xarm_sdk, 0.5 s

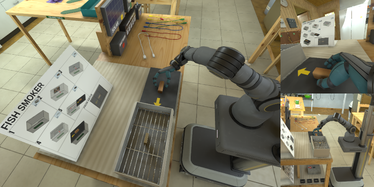R 484 -59 49, -1 81 -58, 100 0 0, 44, tips 12 11 105, 20 68 105, 6 68 106. Base. Camera 428 431 655, 20 -55 -81, -96 -26 -6
arm.set_servo_cartesian([483.6, -58.6, 48.9, -179.6, -54.3, 89.9])
arm.set_gripper_position(462)
arm.move_thumb(12.2, 11.2, 104.6)
arm.move_index(20.2, 67.6, 105.5)
arm.move_middle(5.8, 67.6, 105.7)
base.move(0.0, 0.0, 0.0)

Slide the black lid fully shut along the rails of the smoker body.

arm.set_servo_cartesian([482.2, -59.2, 43.8, -179.4, -54.3, 90.3])
arm.set_gripper_position(330)
arm.move_thumb(12.8, 18.9, 104.1)
arm.move_index(19.7, 63.0, 105.5)
arm.move_middle(5.3, 62.0, 105.2)
base.move(0.0, -0.1, 0.0)
